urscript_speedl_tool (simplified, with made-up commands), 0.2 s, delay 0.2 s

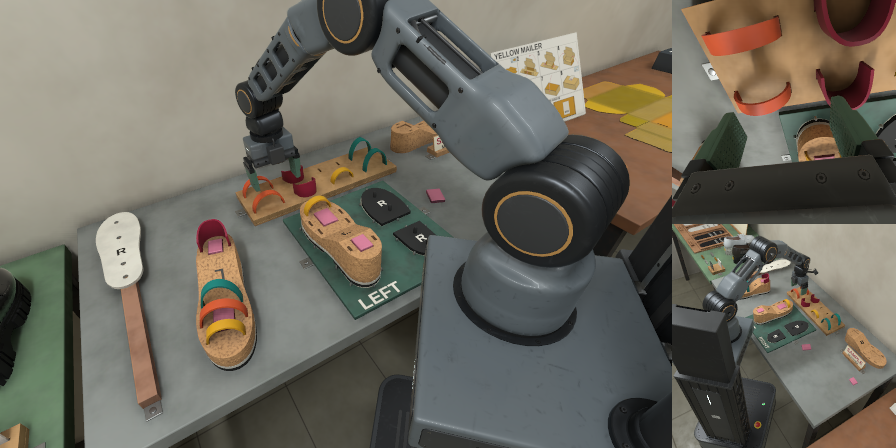R -165 462 707, 1 100 -1, 87 0 50, 90. Base. Camera 555, -3 66 75, 100 5 0

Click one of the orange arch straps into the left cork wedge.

speedl(in_tool([0.119, -0.051, 0.027, 0.00, 0.00, 0.00]), a=5)
rq_move(10)
set_base([0.000, 0.000, 0.00])
